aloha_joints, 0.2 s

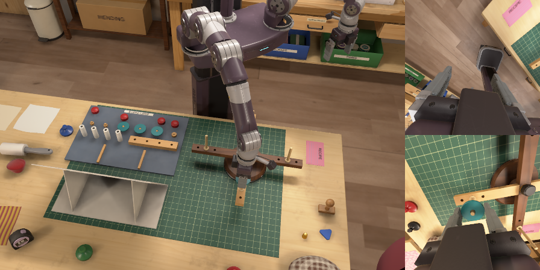R joints 6 63 13 60 0 44 120, 574 -240 162, -1 0 -100, -81 58 1, 53. L joints 35 13 8 134 0 25 -35, 285 345 313, 0 0 -100, 0 -100 0, 94. Torso joints 938. Base. Camera 1168 -665 1311, -57 25 -78, 42 91 -1
[0.609, 0.235, 0.137, 2.336, 0.000, 0.433, -0.609, 1.00, 0.099, 1.099, 0.219, 1.055, -0.006, 0.776, 2.098, 0.56, 0.938, 0.000, 0.000, 0.000]

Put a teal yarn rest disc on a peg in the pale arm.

[0.609, 0.236, 0.137, 2.335, -0.001, 0.434, -0.608, 1.00, 0.098, 1.123, 0.218, 1.037, -0.007, 0.772, 2.099, 0.49, 0.938, 0.000, 0.000, 0.000]
